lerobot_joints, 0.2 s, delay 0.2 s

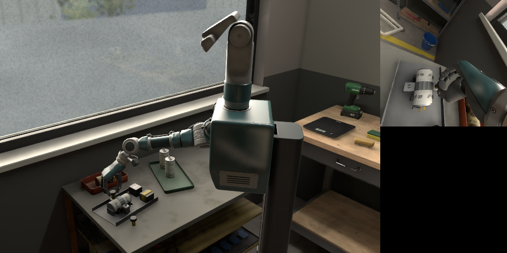R joints 25 47 -31 70 74 -49 -39, 571 -335 896, -1 -2 -100, 84 55 -2, 20, tips 14 29 124, 24 63 126, 6 65 125, -10 40 64, -21 39 58. Torso joints 875. Base. Camera 31 973 1800, 14 -91 -39, -99 -16 1
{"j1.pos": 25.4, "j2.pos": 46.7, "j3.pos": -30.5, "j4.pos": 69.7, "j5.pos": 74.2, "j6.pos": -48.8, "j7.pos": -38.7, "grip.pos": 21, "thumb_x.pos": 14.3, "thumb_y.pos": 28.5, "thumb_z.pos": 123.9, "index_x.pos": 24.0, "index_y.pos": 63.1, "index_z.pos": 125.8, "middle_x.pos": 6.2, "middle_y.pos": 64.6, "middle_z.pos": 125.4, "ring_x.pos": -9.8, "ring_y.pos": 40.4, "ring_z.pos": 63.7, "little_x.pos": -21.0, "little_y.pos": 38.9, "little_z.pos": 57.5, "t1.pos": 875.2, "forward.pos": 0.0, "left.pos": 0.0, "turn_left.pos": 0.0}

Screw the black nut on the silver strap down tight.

{"j1.pos": 17.2, "j2.pos": 43.2, "j3.pos": -24.8, "j4.pos": 82.9, "j5.pos": 32.7, "j6.pos": -49.9, "j7.pos": 21.3, "grip.pos": 5, "thumb_x.pos": 16.4, "thumb_y.pos": 41.8, "thumb_z.pos": 120.1, "index_x.pos": 22.6, "index_y.pos": 55.2, "index_z.pos": 123.4, "middle_x.pos": 6.2, "middle_y.pos": 56.8, "middle_z.pos": 122.5, "ring_x.pos": -9.7, "ring_y.pos": 40.4, "ring_z.pos": 59.4, "little_x.pos": -20.3, "little_y.pos": 39.5, "little_z.pos": 53.7, "t1.pos": 874.6, "forward.pos": 0.0, "left.pos": 0.0, "turn_left.pos": 0.0}
